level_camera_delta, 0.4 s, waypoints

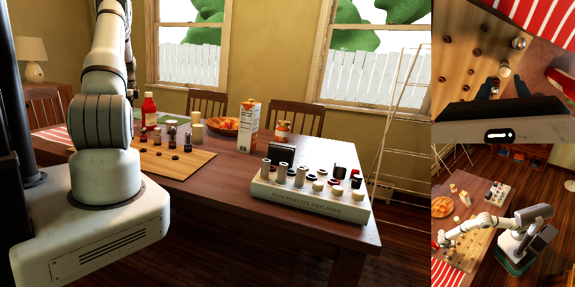R -378 275 1143, 1 100 0, -10 0 99, 48. Base. Camera 400, 2 32 95, 100 -6 0

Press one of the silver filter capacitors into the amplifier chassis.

R494515503501500501500 B500500500
